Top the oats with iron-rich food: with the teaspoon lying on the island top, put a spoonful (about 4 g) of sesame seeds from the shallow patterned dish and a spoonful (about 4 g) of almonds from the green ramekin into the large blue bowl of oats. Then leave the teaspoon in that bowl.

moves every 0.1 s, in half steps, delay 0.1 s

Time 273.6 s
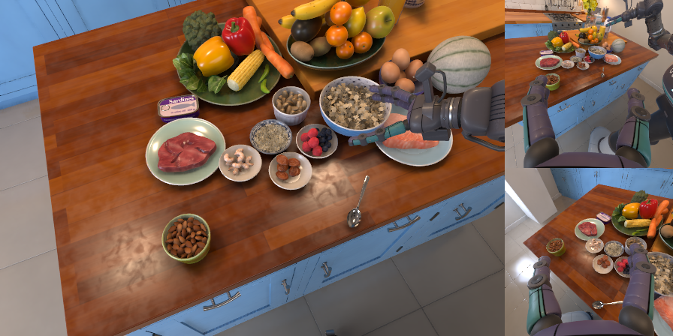C560 R539597327421549537545505589083t500450596i508549597m492549597e618608314 L491592227525530592597495475083t500550596i508451597m492451597e520540191

hold
R490514508506504492500t500504500i500496500m500496500
R474536523515510481500t500507500i500493500m500493500
R467548530522512476500t500510500i500490500m500490500
R468550529524512476500t500511500i500490500m500490500
R473548525528510478500t500509500i500489500m500489500
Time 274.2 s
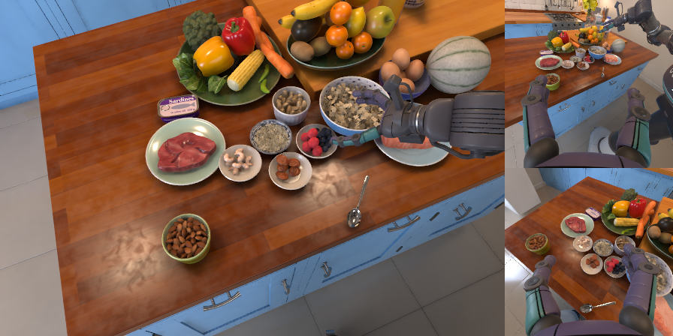C560 R533606333433554551552484584068t500460596i508539597m492539597e614601318 L491592227525530592597495475083t500550596i508451597m492451597e520540192

R475546522529506479500t500507500i500489500m500489500
R479544520529504479500t500505500i500491500m500491500
R483542517531500480500t500505500i500496500m500496500
R486540512533498484500t500506500i500497500m500497500
R489536509533494484500t500506500i500492499m500492499
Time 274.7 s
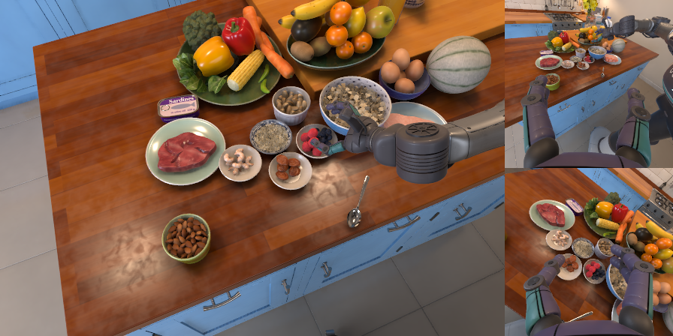C560 R528618338444548568548452574049t500469597i508529597m492529597e606593323 L491592227525530592597495475083t500550596i508451597m492451597e520540192

R490532508533492484500t500497500i500499500m500499500
R491530506532490486500t500499500
R493530503531486487500t500501499i500501500m500501500
R494528498531484487500i500501500m500501500
R495526497531480487500
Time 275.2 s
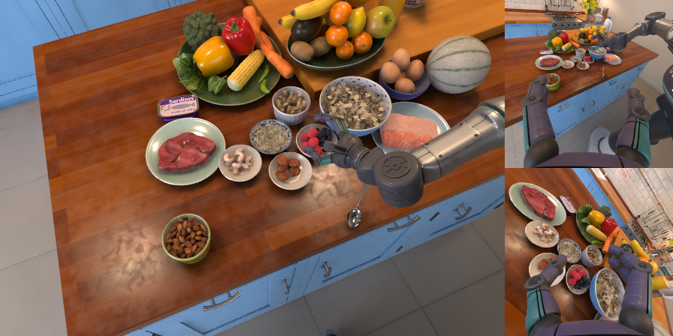C560 R526626339442534574532426559044t500471596i508526597m492526597e599591325 L491592227525530592597495475083t500550596i508451597m492451597e520540192

R498526496528478488500i500501500m500501500
R500524493525478488500
R501524491525476488500
R502524490524474490500
R505524486521472488500
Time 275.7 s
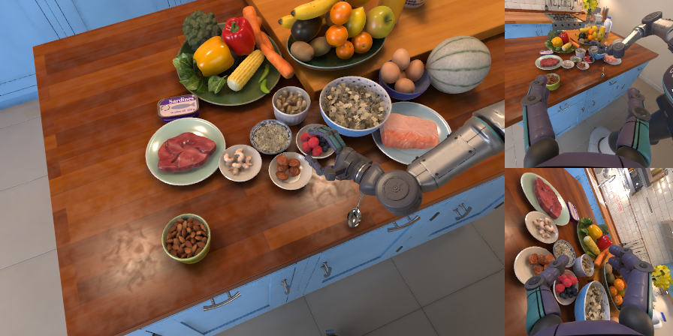C560 R525633337429523566512411543044t500472596i508527597m492527597e600593325 L491592227525530592597495475083t500550596i508451597m492451597e520540192

R506522485519472487500
R509522484518470488500
R511522484516470487500
R514522483515470486500
R515522481513468485500
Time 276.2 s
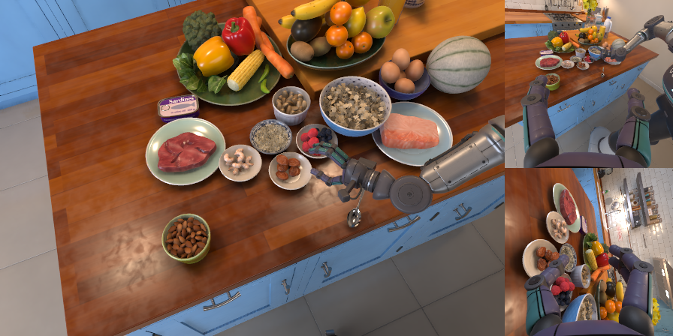C560 R528640333415523548490404528044t500472596i508527597m492527597e607596322 L491592227525530592597495475083t500550596i508451597m492451597e520540192

R517520483512468486500
R521520483510468485500
R524520483510468482500
R526518484507468483500
R529516483505468482500
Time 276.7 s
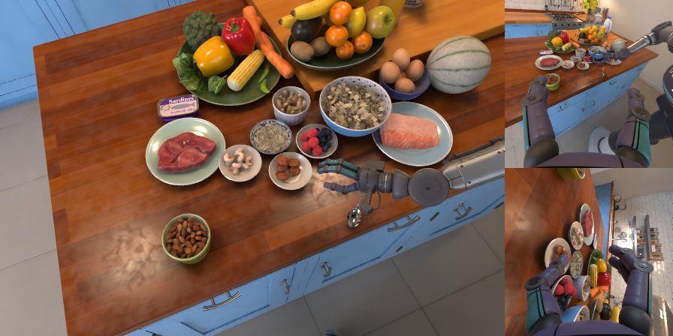C560 R533645328409533524469406512044t500472596i508527597m492527597e618600316 L491592227525530592597495475083t500550596i508451597m492451597e520540191

R530516485505468479500
R532518486503470478500
R532520486502470477500
R529524483500470476500
R525528486500472478500
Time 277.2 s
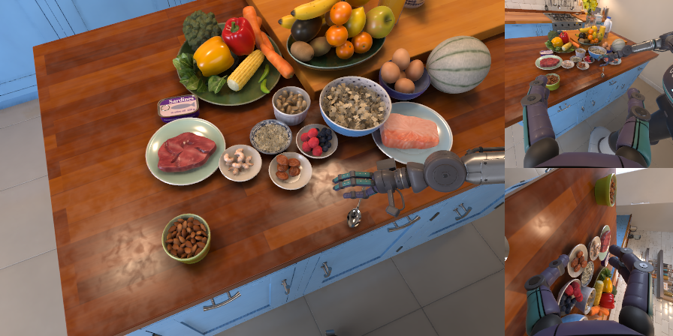C560 R542651323414551499449414498044t500472596i508527597m492527597e627607307 L491592227525530592597495475083t500550596i508451597m492451597e520540192

R524534487500472478500
R522538489499476480500
R516538491499482484500
R509528494500490490500
R504512498501496496500
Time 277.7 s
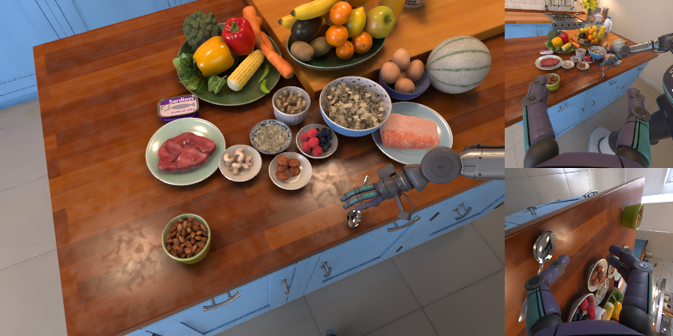C560 R547660320425564484438423487044t500472596i508527597m492527597e625608309 L491592227525530592597495475083t500550596i508451597m492451597e520540192

hold
R500500500
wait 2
R500498500e503504499 L500506500e500506500
Re504508498 L500514500e500516500
Re506512499 L501520498e500522500
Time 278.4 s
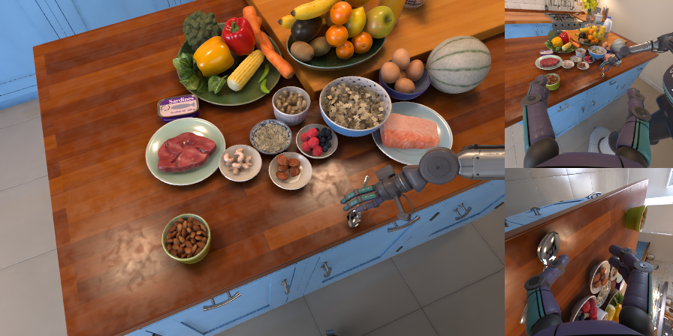C560 R547661320425564484437423486044t500472596i508527597m492527597e625609309 L491593227525530592597495475083t500550596i508451597m492451597e520542192

R498498499e507516497 L501526498e500526500
Re508520496 L500532500e500532500
R500498500e509524497 L500534500e501538498
Re511528495 L500536500e503540499
Re509530494 L500538500e502540501
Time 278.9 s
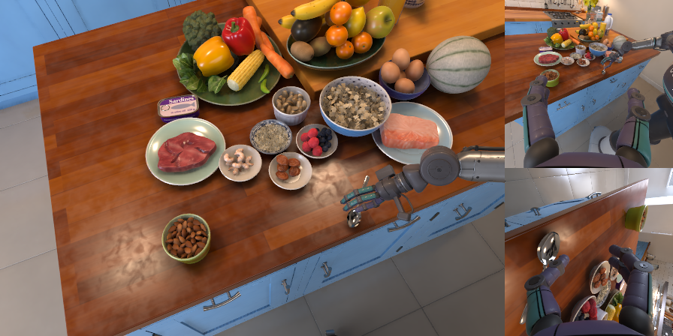C560 R547661320425564484437423487044t500472596i508527597m492527597e628615308 L491602227525530592597495475083t500550596i508451597m492451597e520551191

Re509532494 L500540500e500540500
Re506532495 L500540500e500540500
Re506530495 L500536500e500538500
Re505528496 L500532500e500534500
R500500500e504526498 L501528498e500528500
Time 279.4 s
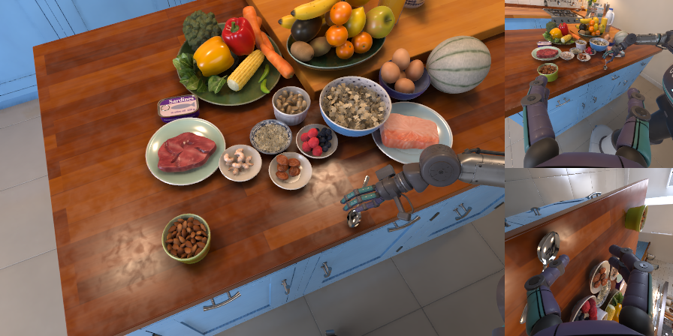C560 R547661320425564484437423486044t500472596i508527597m492527597e630623306 L491612227525530592597495475083t500550596i508451597m492451597e520561192

Re502520497 L501524498e500522500
Re501514498 L500516500e500516500
R500502500 L500510500e500510500
hold
hold
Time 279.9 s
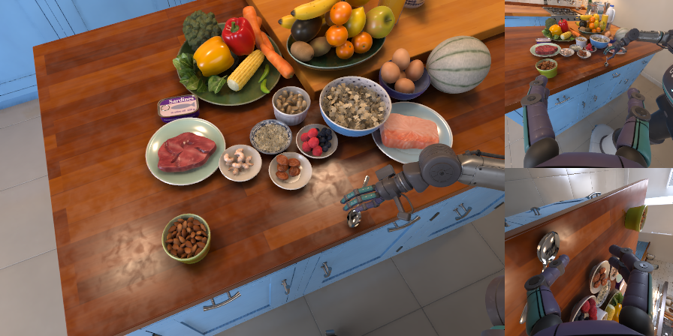C560 R547661320425564484437423486044t500472596i508527597m492527597e630626306 L491617227525530592597495475083t500550596i508451597m492451597e520565191

R503510499
R504522501
R504526501
R504526501
R506526499
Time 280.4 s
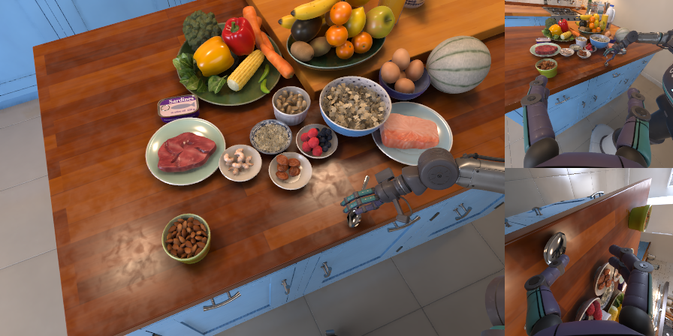C560 R548665321425564484437423487044t500472596i508527597m492527597e630627306 L491617227525530592597495475083t500550596i508451597m492451597e520565191

R502524501500502500500
R493514507501512498500
R484504513501522498500
R480502515500528500500
R477500516500530500500t500498501
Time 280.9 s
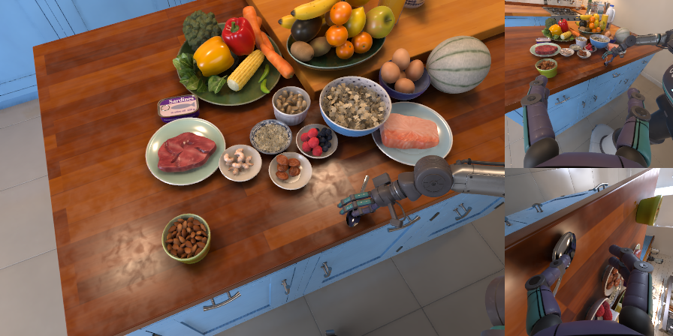C560 R546669323424565492436424493042t500474595i508527597m492527597e628625308 L492617227525530592597495475083t500550596i508451597m492451597e520565191

R479500517500528500500
R479500517501528503500t500497501
R480502518499528502500
R481500521500528500500
R484502523500530500500t500497500
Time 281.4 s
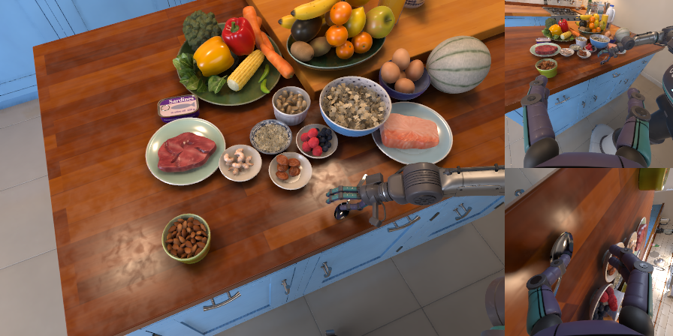C560 R540669327425564512436424511042t500473596i508527597m492527597e624626311 L492617227525530592597495475083t500550596i508451597m492451597e520565191

R486502524500530500500t500497500
R486500524500530500500t500496500
R486500527500530500500
R489502526500528500500
R490502525500528500500
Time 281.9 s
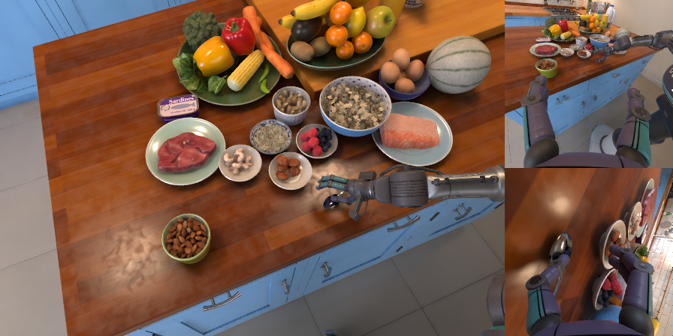C560 R536669334431564533442424527044t500472596i508527597m492527597e620632313 L492617227525530592597495475083t500550596i508451597m492451597e520565191

R492502526500528500500
R492500526500528500500
R496486517500518500500
R500474507500504500500
R505470503500490500500t500501500
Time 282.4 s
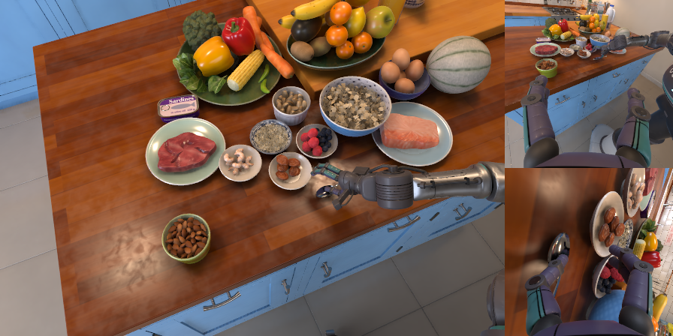C560 R535667340439565546449424539046t500470596i508527597m492527597e616632316 L491617227525530592597495475083t500550596i508451597m492451597e520565191

R509474504500482500500t500502500
R514482505500472500500
R515488506501466498500
R517490507501464498500
R516492509498462499500
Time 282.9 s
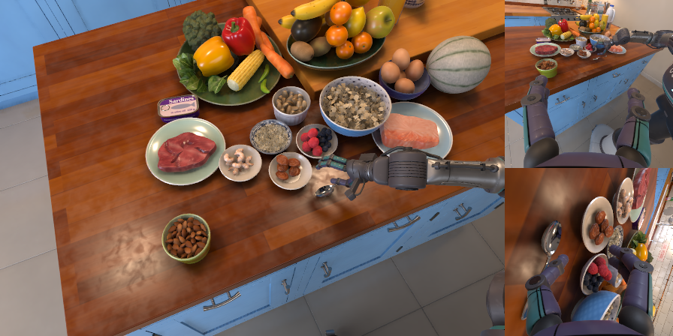C560 R538662341431565531440424526044t500471596i508527597m492527597e621629313 L492617227525530592597495475083t500550596i508451597m492451597e520565191

R516494509500462500500e508494496
R517496507501462498500e505502496
R519498508501462498500
R519502508498462499500
R517502507498462499500
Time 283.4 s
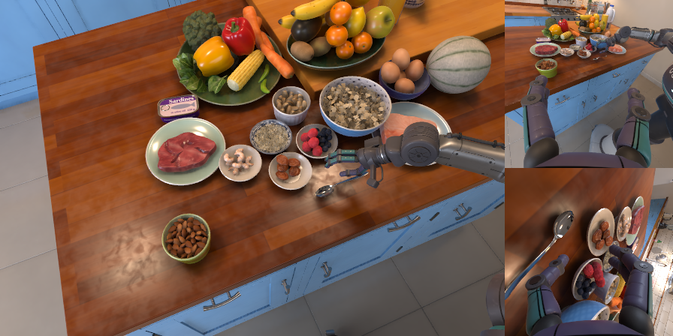C560 R542661343425566505434425504044t500471596i508527597m492527597e622629313 L492617227525530592597495475083t500550596i508451597m492451597e520565191

R518502505500462500500
R518502505500462500500
R517502507501462498500
R517502507501462498500
R515502506501466498500
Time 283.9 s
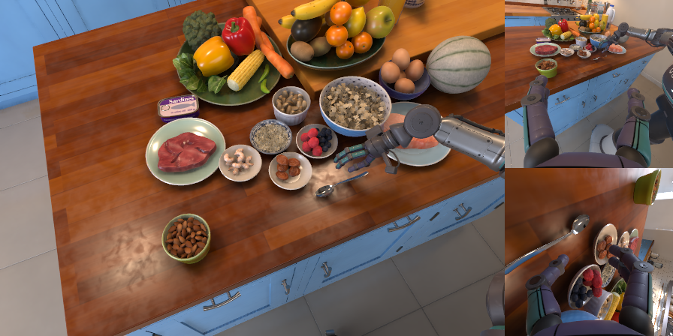C560 R547662345429567479436425481044t500471596i508527597m492527597e617628316 L492617227525530592597495475083t500550596i508451597m492451597e520565191

R509500504500478500500
R504500501
hold
hold
R499516504501508498500
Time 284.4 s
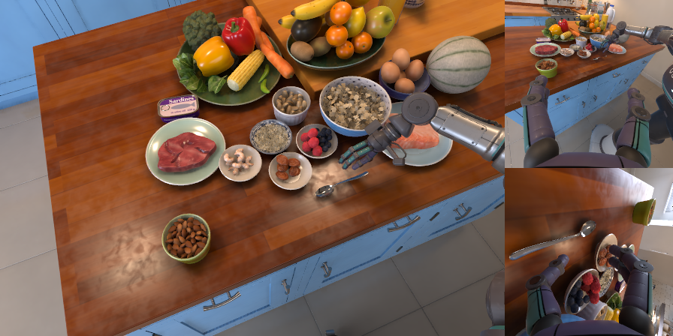C560 R549662345432567469439425473044t500471596i508527597m492527597e615627318 L492617227525530592597495475083t500550596i508451597m492451597e520565191

R502530508501514498500
R502530508500512500500
R501526506500508500500
R501524503
R501520498500502500500
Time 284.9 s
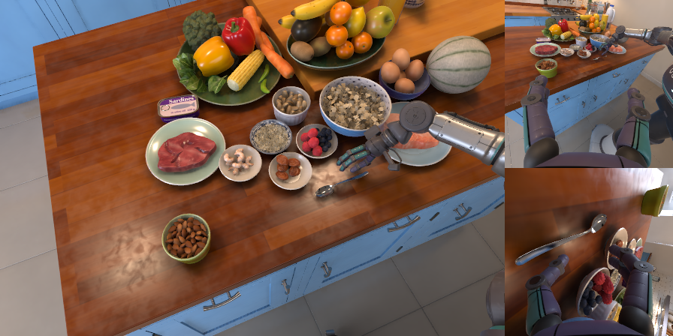C560 R549669347430567475437426478044t500471596i508527597m492527597e615628317 L491617227525530592597495475083t500550596i508451597m492451597e520565191

R506512487500504500500
R513506478500506500500
R515502471500508500500t500498500
R513500470500508500500t500496500
R511498471500508500500
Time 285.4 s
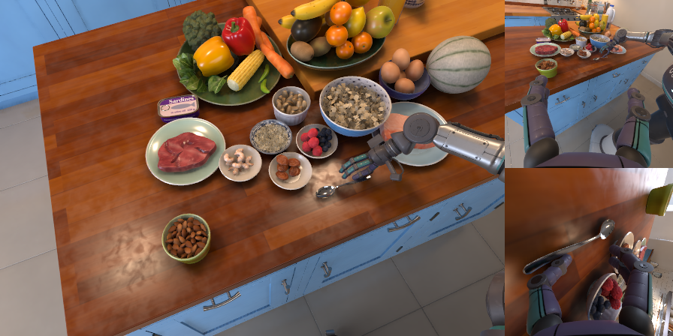C560 R552671342429567479436426481041t500475596i508527597m492527597e622631312 L492617227525530592597495475083t500550596i508451597m492451597e520565191

R507500469500508500500t500495500e525512474
R504500466499508502500t500495500
R501500467499508502500
R500500468500508500500t500495500
R496502468500508500500
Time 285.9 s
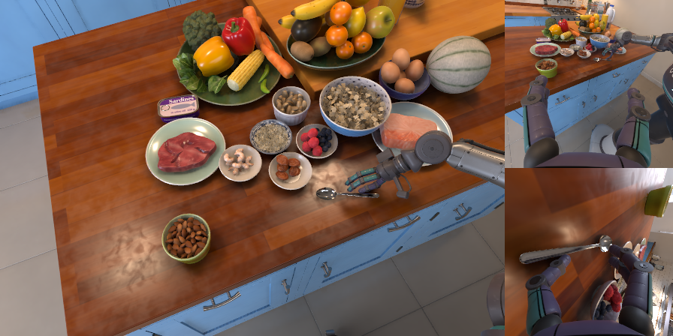C560 R553671334427567485435425486042t500473596i508527597m492527597e628632306 L492617227525530592597495475083t500550596i508451597m492451597e520565191

R493502468498508499500t500495501
R490502469498508499500t500494501
R486502471500508500500
R483502471500508500500
R479502474499508502500t500493500
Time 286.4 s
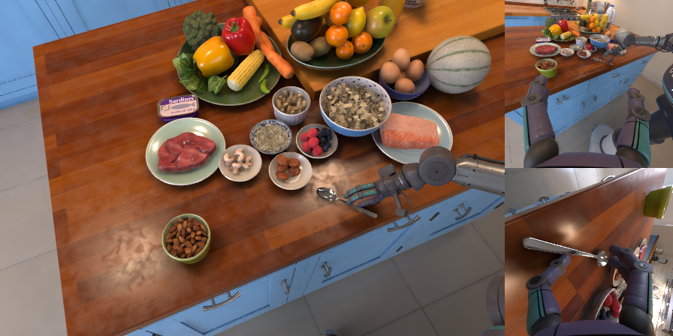C560 R551671326426567490434426491042t500474596i508527597m492527597e630630305 L492617227525530592597495475083t500550596i508451597m492451597e520565191

R478502475499508502500
R477502477500508500500t500493500
R475502480498506499500e488498514
R472502481498506499500t500493501
R470502484500508500500
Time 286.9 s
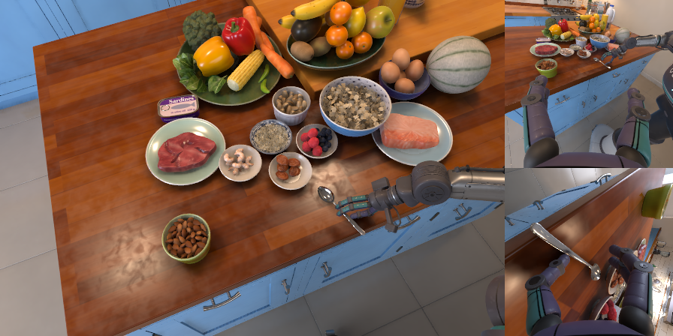C560 R545671320426567495433426495043t500472596i508527597m492527597e628628308 L492617227525530592597495475083t500550596i508451597m492451597e520565191

R470504487500508500500
R472502491500508500500t500493500
R486494495
R502484501
R503474517
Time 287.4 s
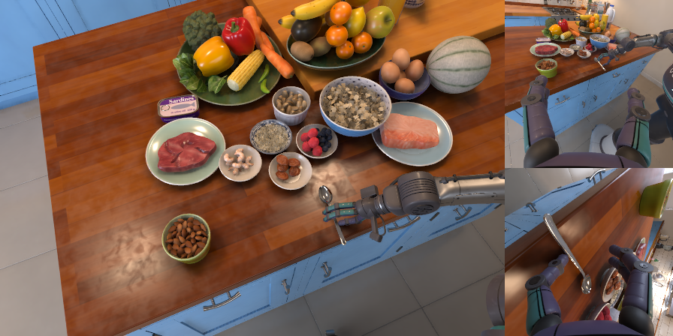C560 R539670318426567500433426499048t500468596i508527597m492527597e625629310 L491617227525530592597495475083t500550596i508451597m492451597e520565191

R494468533t500503500
R485470546499504502500t500505500
R481476552499508504500t500506500
R480484557501510506500
R481492555501512506500
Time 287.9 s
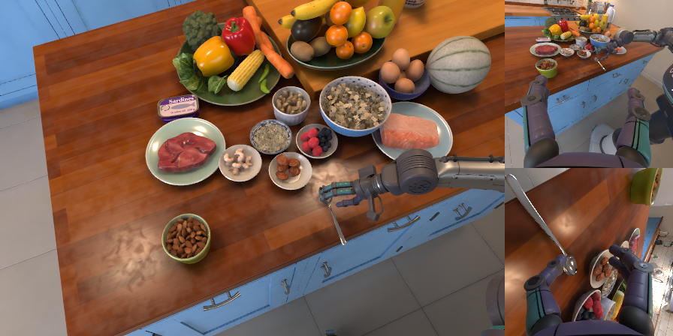C560 R536663329425566502434425502045t500471596i508527597m492527597e621626314 L491617227525530592597495475083t500550596i508451597m492451597e520565191

R488496535501510503500
R496498512
hold
hold
R499514494
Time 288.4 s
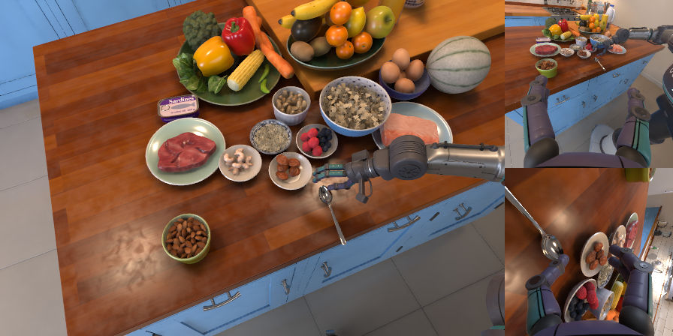C560 R534662335424564507436423505044t500472596i508527597m492527597e619626315 L492617227525530592597495475083t500550596i508451597m492451597e520565191

R498526492
R498530489
R499528487
R502518480
R505506472
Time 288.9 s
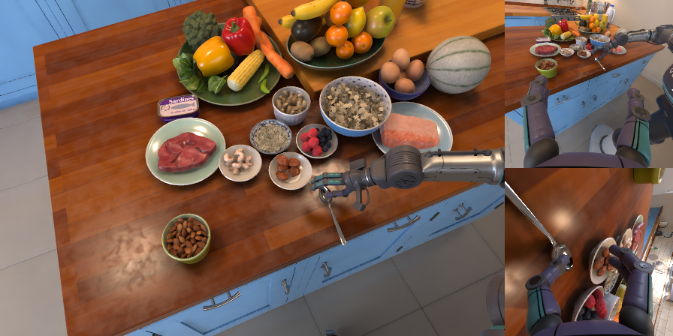C560 R534668332424564507436423505044t500472596i508527597m492527597e619626316 L491617227525530592597495475083t500550596i508451597m492451597e520565191

R508500467
R507500469
R504500481
R502496494
R501482498
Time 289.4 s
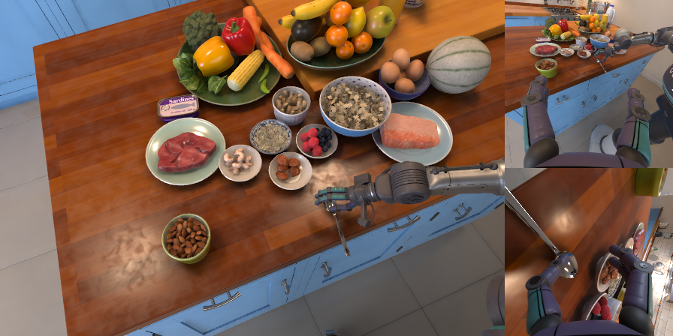C560 R535669325424564507436423505044t500472596i508527597m492527597e621627314 L491617227525530592597495475083t500550596i508451597m492451597e520565191

R501470498
R508470491502496508500
R517478483501494516500
R525490471503490524500
R533500462504488529500
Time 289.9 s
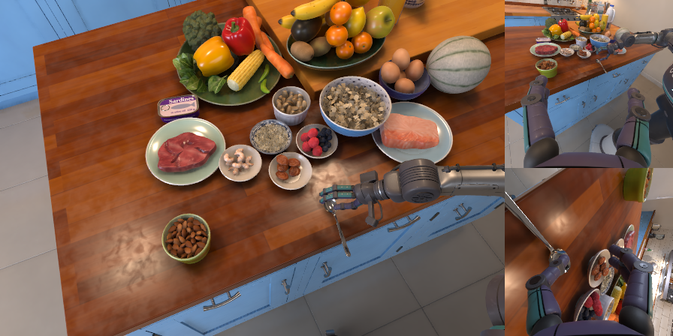C560 R538662323419558504442419503044t500472596i508527597m492527597e628628308 L491617227525530592597495475083t500550596i508451597m492451597e520565191

R539506461504490532500e545520439
R538508466504490532500e542552419
R534510465506488533500e529576403
R528510463506488533500e514564413
R516506477505492521500e504532452
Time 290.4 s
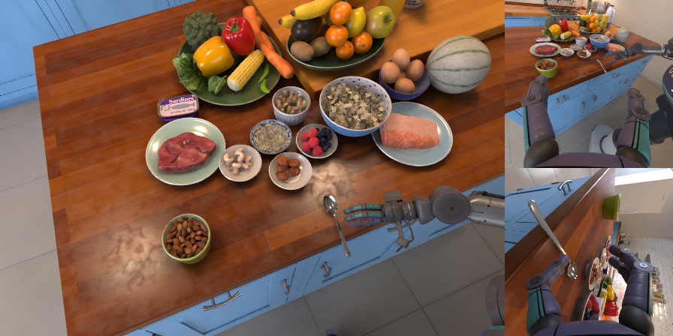C560 R548664313405531497469405495044t500472596i508527597m492527597e637641286 L492617227525530592597495475083t500550596i508451597m492451597e520565192

Re502508487
hold
R500498500500500500500
R501502498501498503500e500500500
R508516491501494513500e499502497
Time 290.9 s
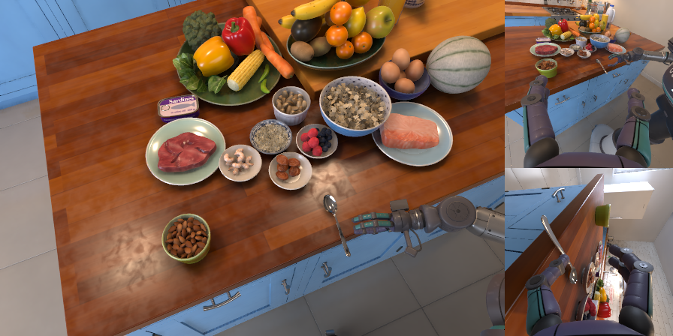C560 R549665311403525495475403493044t500472596i508527597m492527597e637642285 L491617227525530592597495475083t500550596i508451597m492451597e520565191

R516530484503490524500e499504497
R521536483504490529500e497508498
R520538485506490531500e490518498
R512536486506492531500e481530499
R504538491505492528500e476536503
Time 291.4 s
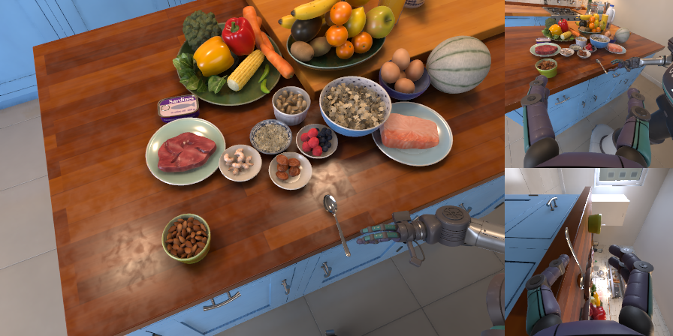C560 R553673307401502487499401489044t500472596i508527597m492527597e635646284 L492617227525530592597495475083t500550596i508451597m492451597e520565192

R496538495504492522500e470536511
R491536496503494517500e470532515
R491522499502496508500e480518511
R496506499501498503500e494506505
hold
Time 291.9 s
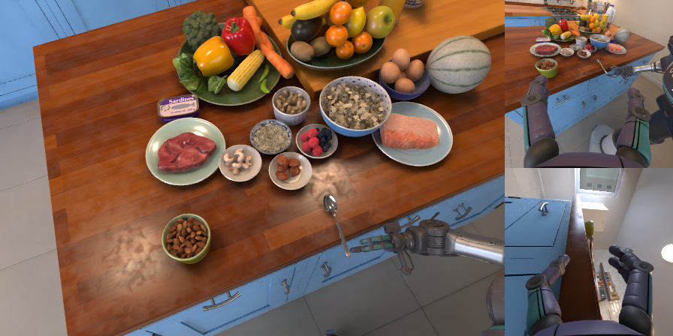C560 R552681306403487482516402487044t500472596i508527597m492527597e629653286 L491617227525530592597495475083t500550596i508451597m492451597e520565191

hold
R490498498
R478498497e492502511
R473498496e490502515
R475498495e489504512
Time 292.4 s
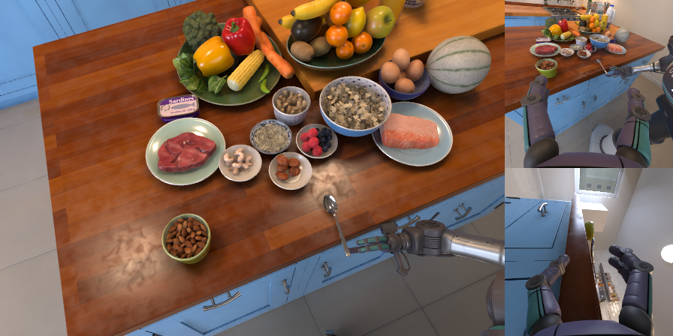C560 R549681305403486482516402487044t500472596i508527597m492527597e628653288 L491617227525530592597495475083t500550596i508451597m492451597e520565191

R485498497e494502508
R496500499
hold
R500500500
hold
Rt500505502i500497502m500497502
Rt500521503i500492504m500492504
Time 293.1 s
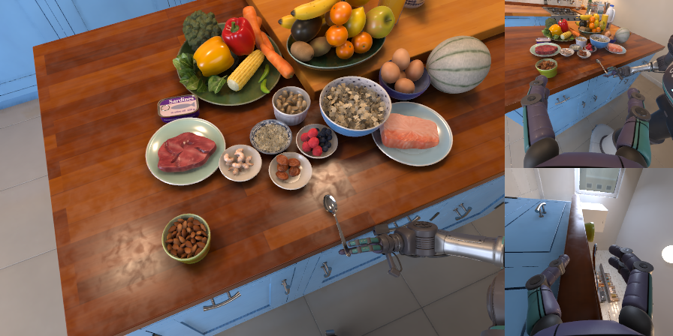C560 R546680304403487482516402487044t500472596i508527597m492527597e627654289 L491617227525530592597495475083t500550596i508451597m492451597e520565191

Rt500536500i500484505m500484505
Rt500546491i500483504m500483504
Rt500538486i500485502m500485502
Rt500523488i500492500m500492500
Rt500520487i500489499m500492500
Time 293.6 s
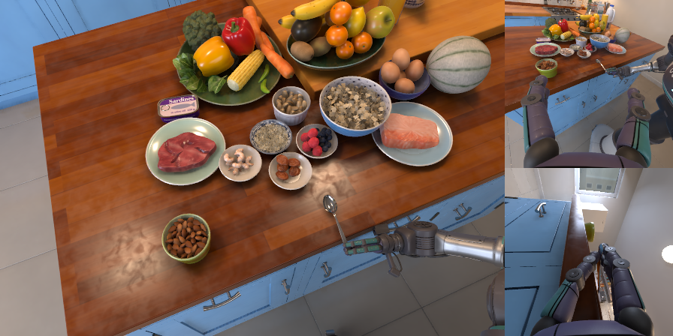C560 R546680305403487482516402487000t500510597i508520604m492517604e627654289 L491617227525530592597495475083t500550596i508451597m492451597e520565191

Rt500520486i500487499
Rt500520485i500485499m500489499
Rt500520484i500482498
Rt500520484i500479498m500484498
Rt500522481i500479498m500482498
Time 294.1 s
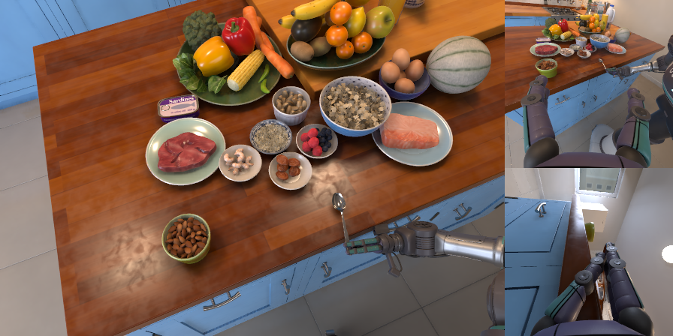C560 R546680304403487482516402487000t500513595i508523604m492521604e627654289 L491617227525530592597495475083t500550596i508451597m492451597e520565191

Ri500477497m500480497
Rt500524478i500475497m500478497
Rt500524477i500473496m500477496
Rt500526475i500471495m500475495
Rt500525475i500470494m500473495
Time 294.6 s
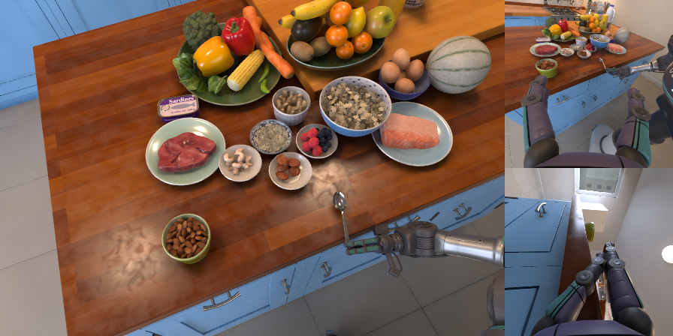C560 R546680304403487482516402487000t500514595i508523604m492521604e627654289 L491617227525530592597495475083t500550596i508451597m492451597e520565191

R500490500t500526473i500468493m500472494
R500476500t500526474i500466492m500470493e511480512
R499462502499500497500t500526472i500464491m500469492e516468519
R495452507499502494500t500526473i500463490m500467491e517464517
R492446511496502492500t500527471i500461489m500466490
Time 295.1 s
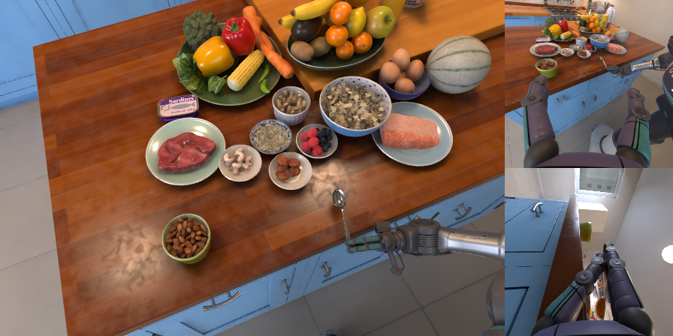C560 R546674305402488482514402487000t500514595i508522604m492519604e630648292 L491617227525530592597495475083t500550596i508451597m492451597e520565191

R490440515495504489500t500527472i500460487m500466489
R478444528493510485500t500527470i500459487m500465488
R462456547491518484500t500527471i500459486m500464487
R451468561491524484500t500528470m500463486
R444474566490528483500i500459485m500462485
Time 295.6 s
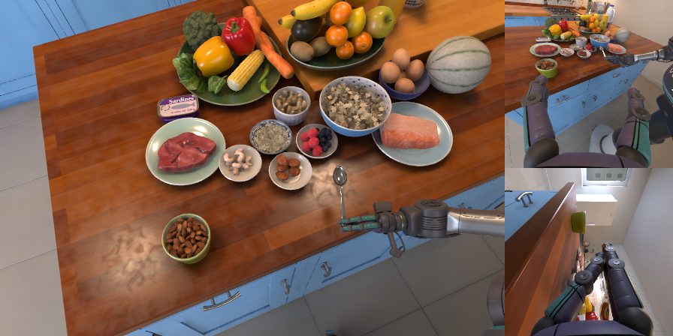C560 R539661314400500493501400493000t500513595i508521604m492517604e629641300 L492617227525530592597495475083t500550596i508451597m492451597e520565191

R446476560487528481500t500528468i500459485m500461484
R453476550483522479500t500528469i500459485
R457478541482518477500t500529467
R459480535480514476500t500529468
R460480533478512475500t500530466
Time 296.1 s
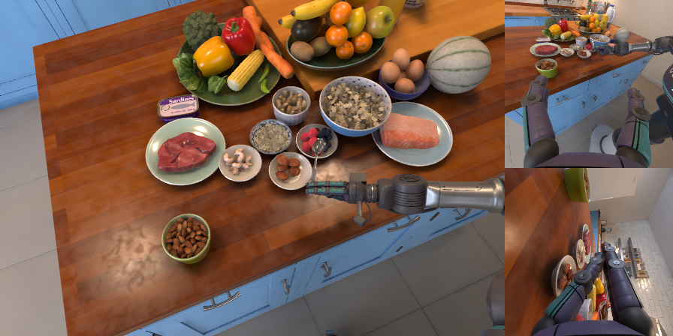C560 R526655328403520512481402509000t500512596i508520604m492517604e619633313 L492617227525530592597495475083t500550596i508451597m492451597e520565191

R462480534477514477500t500529468
R461480531477514477500t500530466
R459484530476512476500t500529468
R456492528474510477500t500530466m500461484
R455500527473510479500t500529468
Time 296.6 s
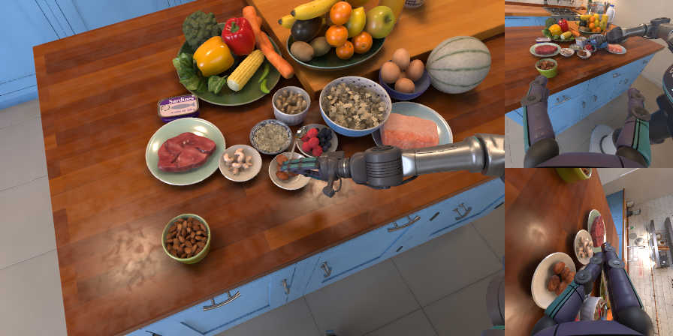C560 R515651337412545516462414533000t500512596i508520604m492517604e604618323 L491617227525530592597495475083t500550596i508451597m492451597e520565191

R455508527473508479500t500530466
R455512527472508481500t500529468
R466510520477506484500t500530466
R484504509t500529468
Rt500530466i500459484
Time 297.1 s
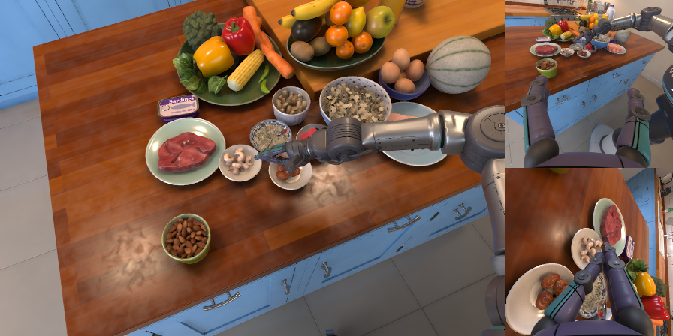C560 R504654343422562509451431553000t500512596i508520604m492517604e589613326 L491617227525530592597495475083t500550596i508451597m492451597e520565191

Rt500529468
Rt500530466
Rt500529468
Rt500530466
Rt500529468
